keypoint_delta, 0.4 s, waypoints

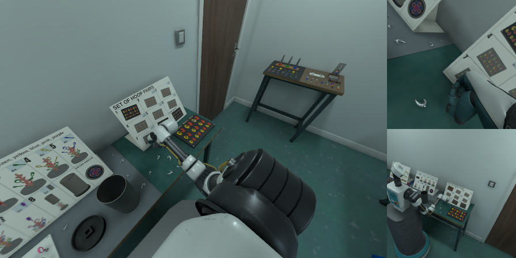R -221 653 454, 0 100 0, -94 0 34, 0, tips 17 38 107, 19 52 109, 7 44 66, -10 41 59, -22 41 53. Base. Head -48 47. Camera 664, 0 74 68, 100 0 0

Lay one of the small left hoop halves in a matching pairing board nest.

R524484512501500493498500506t500503498i501496498m500500500r500500500l501499501 B500500500
